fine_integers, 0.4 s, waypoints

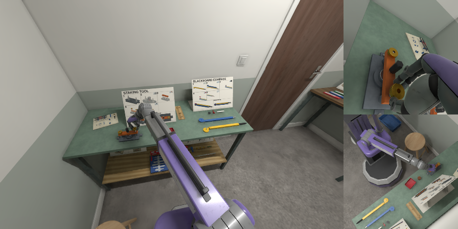R 675 323 889, 0 0 -100, 44 90 0, 22, tips 15 28 122, 25 65 123, 6 65 123, -8 28 64, -17 31 56. Base. Head -10 41. Camera 39 157 1544, 74 -13 -66, -17 -98 0
67536,32338,88872,7109,30575,-26,2203,1503,2823,12197,2454,6503,12304,649,6548,12290,-760,2783,6423,-1708,3058,5620,0,0,0,-1752,7145

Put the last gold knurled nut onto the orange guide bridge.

67462,32357,88260,7210,30545,-59,780,1675,4309,11736,2299,5650,12119,620,5804,12041,-769,2791,6327,-1675,3057,5654,-19,-21,-3,-1700,7103
